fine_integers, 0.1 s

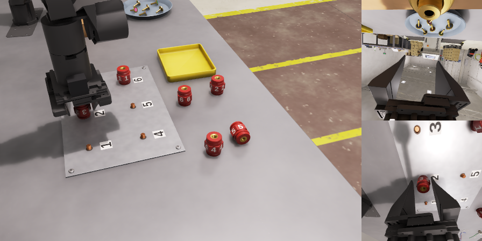R 264 -183 25, 0 0 -100, 97 26 0, 43. L 358 296 106, 89 -6 -46, 10 99 7, 75. Camera 395 -759 435, 8 78 -63, 99 -12 -2
26412,-18278,2505,-19068,-24914,-17,4313,35847,29602,10645,1477,20427,33,7500

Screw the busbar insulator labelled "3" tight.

26413,-18428,2557,-13438,-28353,-70,4313,35849,29586,10644,1493,20425,25,7500
